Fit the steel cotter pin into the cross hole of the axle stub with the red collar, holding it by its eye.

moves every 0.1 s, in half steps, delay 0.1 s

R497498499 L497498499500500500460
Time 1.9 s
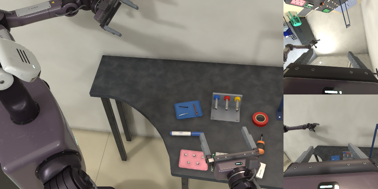C552 R533709373485507599599509515110e472725275 L465709499578507438559457568110e339697497

L502516487499498504460
L510542467500496513460
R497500497 L516562453498492520500
L519572443497490524460
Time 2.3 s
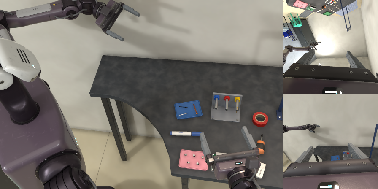C552 R533709373485507599599509515110e472724275 L467716494579512439560461570094e339696497

L521578441500488525460
L523580442500486525460
L524580444498484526460
L522580444496482527466
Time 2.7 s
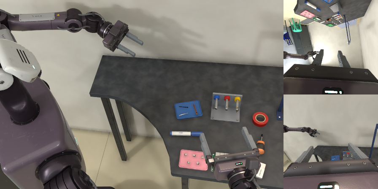C552 R533709373485507599599509515110e472724275 L473733481581526447559474577037e341697498

L522580446496480527500
L525580448498478526500
L525582448498476526500
L526580450497474528500
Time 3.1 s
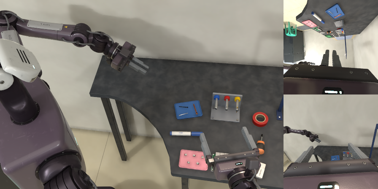C552 R533709373485507599599509515110e472724275 L479752469581541459550487586010e347702501

L529580453497468528500
L531580454498462526500
L531580460498458526500e585564510
L533578466498452526500e601570500
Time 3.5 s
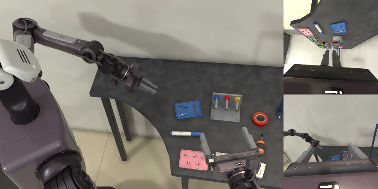C552 R533709373485507599599509515110e472724275 L486770459579558478528498596010e360715504

L532568475499448521500
L526554483499450517500
L521538493502456512500
L515526501502464508500
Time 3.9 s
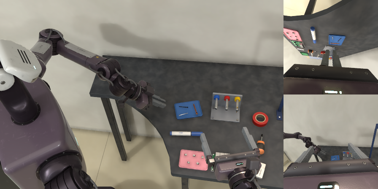C552 R533709373485507599599509515110e472725275 L493784453572569506491501600010e381730502

L508514504501478504500
L501504502501490502500
hold
hold
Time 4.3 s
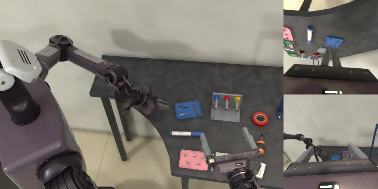C552 R533709373485507599599509515110e472725275 L495787453568571517476500597010e390736499

hold
hold
hold
L496498501
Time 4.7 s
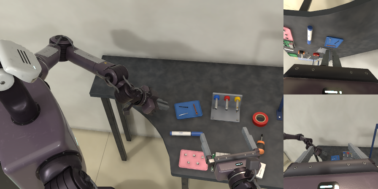C552 R533709373485507599599509515110e472725275 L495787454568571517476500597010e390736499

hold
hold
L501502502
L519516506
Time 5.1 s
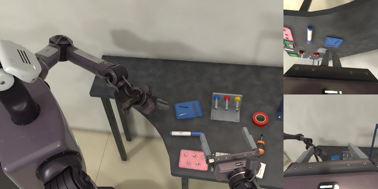C552 R533709373485507599599509515110e472725275 L495787454568571517477500597010e390736499

L539532510
L547544510500502500500
L547548510
L534544508
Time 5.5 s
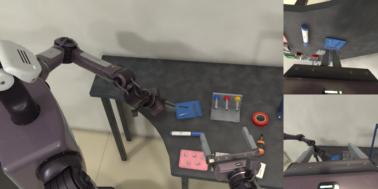C552 R533709373485507599599509515110e472725275 L504795455568572516477499597010e394738497

L519536506
L508520504
hold
hold
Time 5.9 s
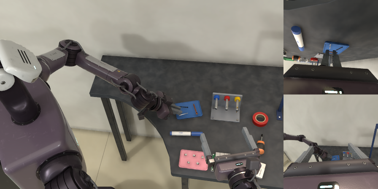C552 R533709373485507599599509515110e472725275 L508802456568571516477499597010e398739495

hold
L499512498
L503522497
L501522497
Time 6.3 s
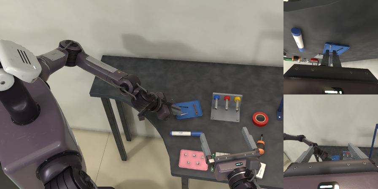C552 R533709373485507599599509515110e472725275 L508804456568571516477499597010e398740494

L500514500
L499510503
L499506503
L498504501
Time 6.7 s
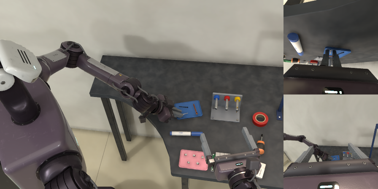C552 R533709373485507599599509515110e472725275 L509807456568571516477499597010e399741494

hold
hold
L497502499498500501490
hold
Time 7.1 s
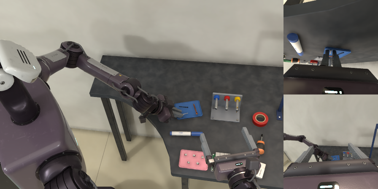C552 R533709373485507599599509515110e472725275 L509807456568571516477500597010e399741493

L496500501500500500500
hold
hold
L498500501
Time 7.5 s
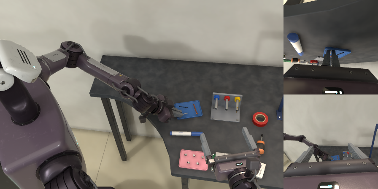C552 R533709373485507599599509515110e472725275 L509807456568571516477500597005e399741494

hold
hold
hold
hold
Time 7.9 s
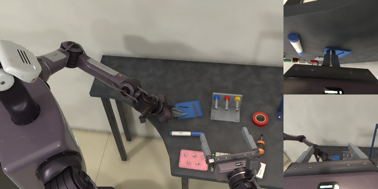C552 R533709373485507599599509515110e472725275 L509807456568571516477500597005e399741494

L498476501
L500450500496496499500
L503440503480482498500
L503442503463468497500
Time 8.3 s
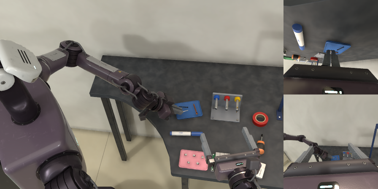C552 R533709373485507599599509515110e472725275 L510800456568571516474503597005e399740494

L508444504456460495500
L511446503454456496500
L513450502453456497500
L516454503453456497500
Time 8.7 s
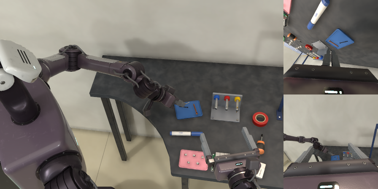C552 R533709373485507599599509515110e472725275 L512788456566574512447535577005e399744491

L520456502454456496500
L521460499455454498500
L523462499455454498500
L527466498454456496500
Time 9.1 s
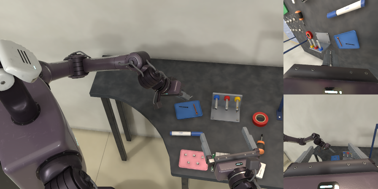C552 R533709373485507599599509515110e472725275 L517779457564576507428557538005e405749485

L528470497454456496500
L530472496453456497500
L534476495453456499500
L536480494455456498500
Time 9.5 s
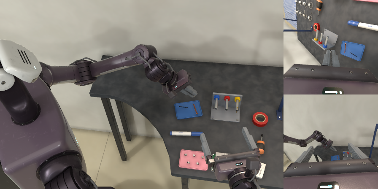C552 R533709373485507599599509515110e472725275 L524773456564576502424564490005e412752477

L538482494455456498500
L540484493453456499500
L541486491453458499500
L543490490453458499500
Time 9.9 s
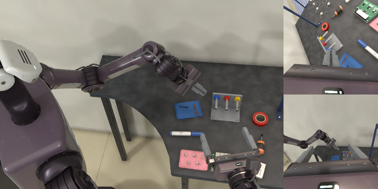C552 R533709373485507599599509515110e472725275 L534770454565576496436552444005e420753469

L547494491453458499500
L549496490453458499500
L547498489453460499500
L545498489458464499500
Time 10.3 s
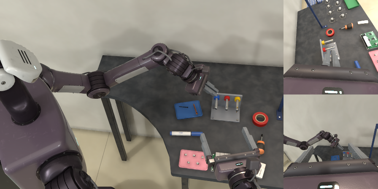C552 R533709373485507599599509515110e472725275 L545769451567573490460525412005e426753461

L537500492466472499500
L528500495473478501500
L514500498485488501500
hold
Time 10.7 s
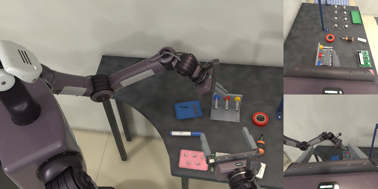C552 R533709373485507599599509515110e472725275 L553769449569571485479501402005e431751455

L496496501499500498500
hold
L496500501
L499514503
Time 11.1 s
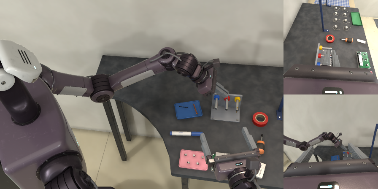C552 R533709373485507599599509515110e472725275 L553769449570570485479500402005e431751454

L501528502
L503532501
L500532500
L498528501
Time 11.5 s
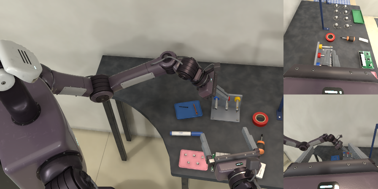C552 R533709373485507599599509515110e472725275 L554776450570570485479500402005e430751455

L498524501
L498516501
L496510501
hold
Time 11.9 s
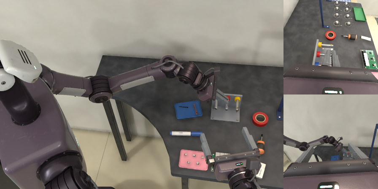C552 R533709373485507599599509515110e472725275 L555781450570570485479501402005e429752455

hold
L497498499
hold
hold
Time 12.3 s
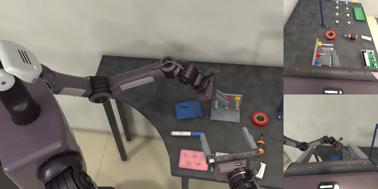C552 R533709373485507599599509515110e472725275 L555781450570570485479501402005e429753455

L494498500
L493500498
L494502500
L496502501
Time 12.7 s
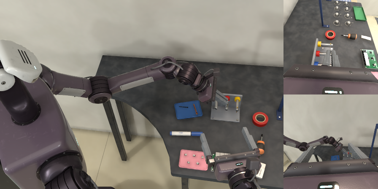C552 R533709373485507599599509515110e472725275 L554782449570570485479501402005e429753455

L496502501
L496502501
hold
hold
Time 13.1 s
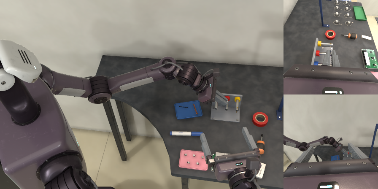C552 R533709373485507599599509515110e472725275 L554782449570570485479501402005e429753455

hold
hold
hold
hold
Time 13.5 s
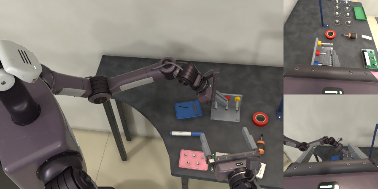C552 R533709373485507599599509515110e472725275 L554782449570570485479501402005e429753455

L496498499
hold
hold
hold
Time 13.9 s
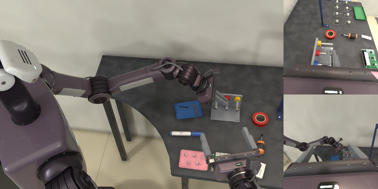C552 R533709373485507599599509515110e472725275 L554782449570570485479501402005e428753455

L496500501
L496502501
L496502501
hold
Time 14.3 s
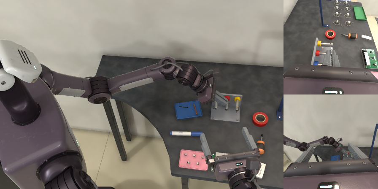C552 R533709373485507599599509515110e472725275 L554783449570570485479501402005e428753455

hold
L497500503
L497496503
hold
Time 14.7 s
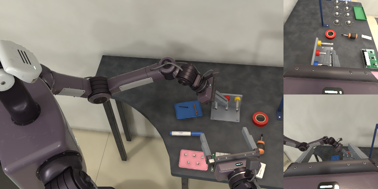C552 R533709373485507599599509515110e472725275 L554783450570570485479500402005e428754455

hold
L498500501
L498502501
hold
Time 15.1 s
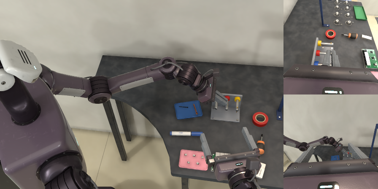C552 R533709373485507599599509515110e472725275 L554783450570570485479500402005e429753455

hold
L496500499
L496502499
hold
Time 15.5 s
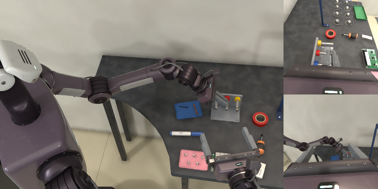C552 R533709373485507599599509515110e472725275 L554783450570570485479501402005e428753455

L496502501
hold
hold
hold
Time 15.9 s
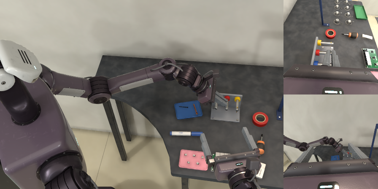C552 R533709373485507599599509515110e472725275 L554784450570570485479501402005e428754455

L497500499
L497504499
L496510499502500506500
L496512501501500510500
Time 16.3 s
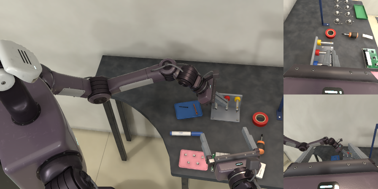C552 R533709373485507599599509515110e472725275 L554785449569571486479501402005e428754455

L496516501502500512500
L496516501502500514500
L496516499502500514500
L496516499502500512500
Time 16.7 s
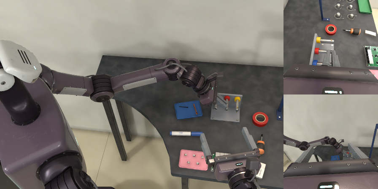C552 R533709373485507599599509515110e472725275 L554788450562577487479500402005e432750454

L496514499
L496508501
L496504501
L496504501501500502500
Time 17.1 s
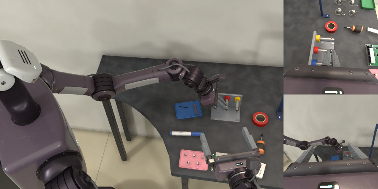C552 R533709373485507599599509515110e472725275 L554790450560579487479500402005e433748454

hold
hold
L496500499
L496496499
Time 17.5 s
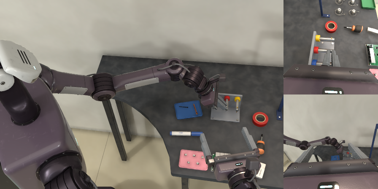C552 R533709373485507599599509515110e472725275 L554790450559580488479500402005e434748454

hold
hold
hold
L496496501500500500517
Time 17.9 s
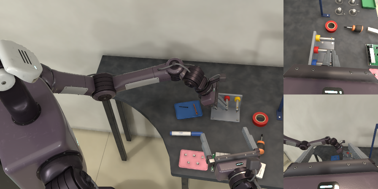C552 R533709373485507599599509515110e472725275 L554790450559580488479500402005e434748454

hold
hold
hold
hold
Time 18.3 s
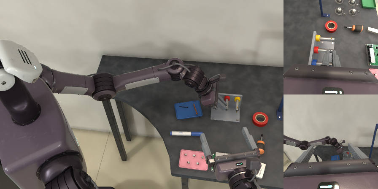C552 R533709373485507599599509515110e472725275 L554790450558580488479501402014e434748454

hold
L492490501
L486478502
L478462503
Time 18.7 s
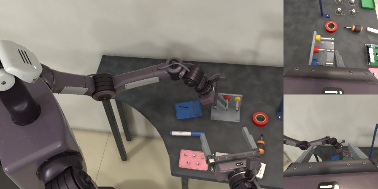C552 R533709373485507599599509515110e472725275 L553789450559580488479501402022e434748454

L470446506
L463436508
L456430508
L456434508
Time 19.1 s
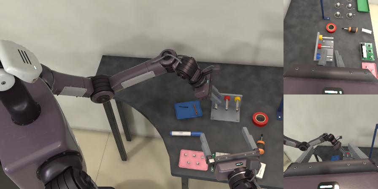C552 R533709373485507599599509515110e472725275 L546777451559580488479501402022e431751454

L460444507
L466454507
L474464504
L482476504
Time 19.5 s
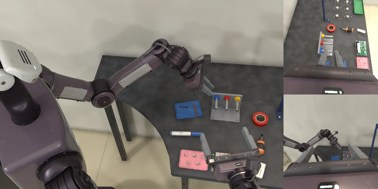C552 R533709373485507599599509515110e472725275 L539765453559580488479501402022e432752449

hold
hold
hold
hold
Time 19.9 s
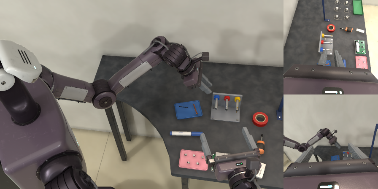C552 R533709373485507599599509515110e472725275 L537763453559580488479501402022e433751448

hold
hold
hold
hold
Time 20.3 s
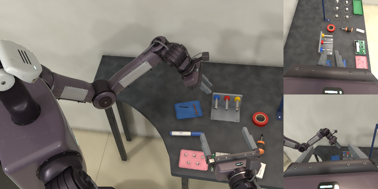C552 R533709373485507599599509515110e472725275 L537763453559580488479501402022e433751448

hold
hold
hold
hold
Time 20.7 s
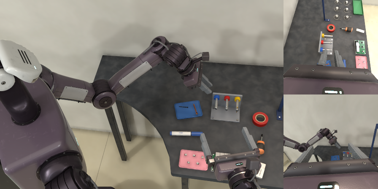C552 R533709373485507599599509515110e472725275 L537763453559580488479500402022e433751448

hold
hold
hold
